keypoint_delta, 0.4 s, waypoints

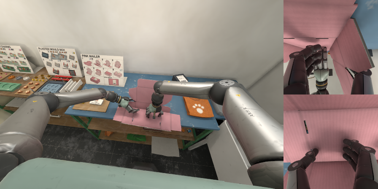R 99 698 384, -1 100 0, -99 -1 13, 66, tips 0 -43 145, 23 41 146, 0 41 146, -23 41 146. L -40 668 446, 84 54 -5, 12 -10 99, 53, tips 0 37 145, 23 -34 147, 0 -34 146, -23 -34 147. Base. Head 6 49. Camera 1538, 0 76 65, 100 0 0

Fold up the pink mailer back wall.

R502509499505499499496500499t500498500i500503501m500500501r500500500 L501510485500494503502501513t500497500i500500500m500500501r500500500 B500500500 E501500
